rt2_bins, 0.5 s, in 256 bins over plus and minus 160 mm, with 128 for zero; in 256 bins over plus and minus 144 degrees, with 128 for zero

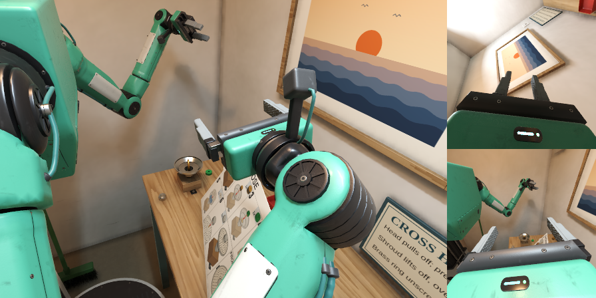R 387 -271 1394, 9 99 -7, 98 -8 17, 110. L 576 343 1418, 41 -91 -7, 58 32 -75, 44. Base. Camera 204 -585 1571, 39 74 -55, 90 -43 5

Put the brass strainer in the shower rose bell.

0 128 128 128 128 128 128 0 128 128 128 162 83 107 152 128 128 128
